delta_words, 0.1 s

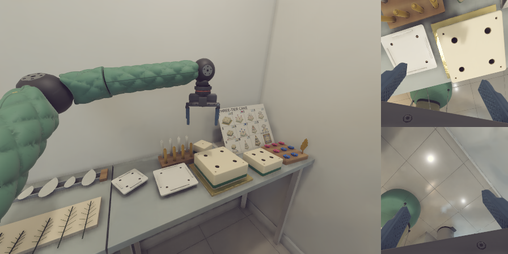R 731 220 268, -1 100 0, 100 1 -8, 110. L 50 193 586, 0 100 0, 100 0 -8, 110. Base. Head 4 20. Camera 468, 0 34 94, 100 0 0

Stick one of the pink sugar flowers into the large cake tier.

R right 18 down 38 away 33 tipaway 0 L left 1 tipaway 0 B500500500
